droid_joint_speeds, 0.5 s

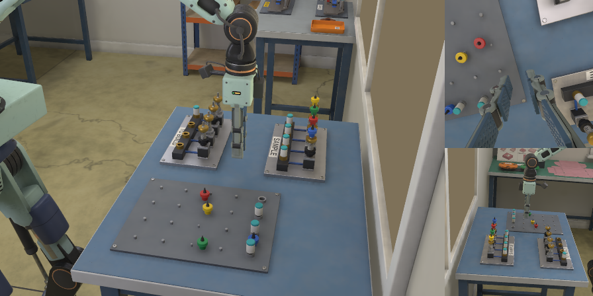R joints -22 47 -8 78 8 55 5, 597 177 108, 0 1 -100, -13 99 1, 26. Torso joints 397. Base. Camera 863 -750 673, -27 82 -51, 95 31 0

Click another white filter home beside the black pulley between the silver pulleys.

[0.34, 0.36, 0.02, -0.48, 0.01, 0.12, -0.28, 0.81, 0.000, 0.000, 0.000, 0.000]
